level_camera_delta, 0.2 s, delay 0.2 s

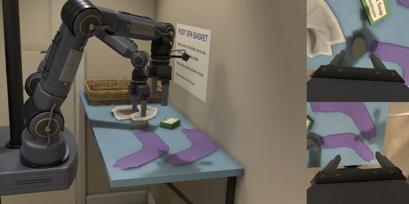R 31 330 1286, 0 100 0, 28 0 -96, 110. L -45 465 1574, 0 100 0, 44 0 -90, 80. Base. Camera 538, 1 26 97, 100 -4 0

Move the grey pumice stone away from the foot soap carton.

R500500500500500500500 L501514498 B500500500
